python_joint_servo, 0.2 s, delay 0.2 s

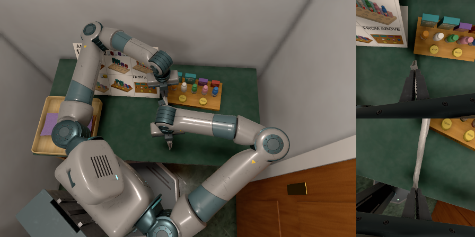R joints 106 14 -86 135 -73 85 73, 335 -3 199, -1 0 -100, 74 -67 0, 5. L joints 94 39 -78 123 -79 100 134, 482 161 199, -1 0 -100, 75 -66 0, 5. Torso joints 626. Base. Camera 171 -201 1161, 25 22 -94, 66 -75 0
right.servo_j([1.850, 0.237, -1.494, 2.348, -1.274, 1.483, 1.268])
right.gripper.move(0.005)
left.servo_j([1.643, 0.686, -1.359, 2.154, -1.378, 1.754, 2.341])
left.gripper.move(0.005)
torso.move(0.626)
base.move(0.000, 0.000, 0.000)

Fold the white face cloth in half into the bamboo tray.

right.servo_j([1.850, 0.237, -1.494, 2.349, -1.273, 1.483, 1.267])
right.gripper.move(0.004)
left.servo_j([1.644, 0.682, -1.361, 2.158, -1.382, 1.755, 2.348])
base.move(-0.010, -0.024, 0.209)
